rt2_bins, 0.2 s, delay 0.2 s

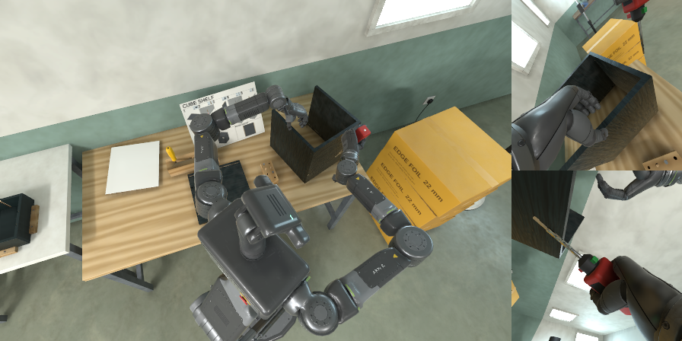R 643 55 1175, 97 -21 -15, 23 97 12, 0, tips 18 39 119, 20 52 122, 5 43 119, -12 47 120, -29 61 110. L 550 319 1082, -1 -1 -100, -91 41 1, 40, tips 15 -19 125, 21 -74 126, 4 -74 125, -12 -75 121, -27 -77 109. Base. Camera -120 -148 2033, 34 38 -86, 73 -68 -2

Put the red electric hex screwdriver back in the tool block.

0 138 133 148 110 118 144 255 128 128 128 128 128 128 128 128 128 128 129 128 127 127 128 128 128 131 128 128 128 150 128 128 128 128 128 128 128 128 128 128 128 128 128 128 128 128 128 128
